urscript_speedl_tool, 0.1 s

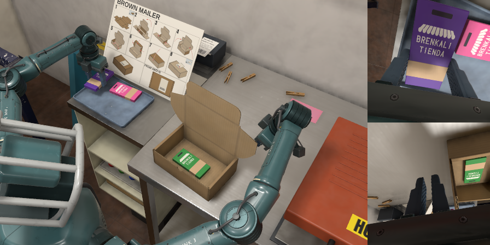R 227 876 706, -24 91 35, -67 10 -74, 10. L -347 985 1102, 1 100 0, 88 -1 -48, 57. Base. Camera 1041, 0 75 66, 100 0 0

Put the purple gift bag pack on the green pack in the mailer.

speedl(in_tool([0.000, 0.000, 0.000, 0.00, 0.00, 0.00]), a=5) # right
rq_move(231) # right
speedl(in_tool([-0.037, 0.096, -0.185, -0.01, 0.04, 0.32]), a=5) # left
rq_move(130) # left
set_base([0.000, 0.000, 0.00])
